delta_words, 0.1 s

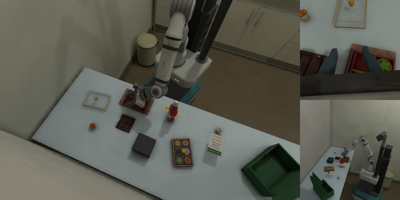R -108 851 444, -78 63 6, 7 -1 100, 48. Base. Camera 1618, 2 88 47, 100 -3 0

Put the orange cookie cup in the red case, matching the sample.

R left 40 near 33 cw 1
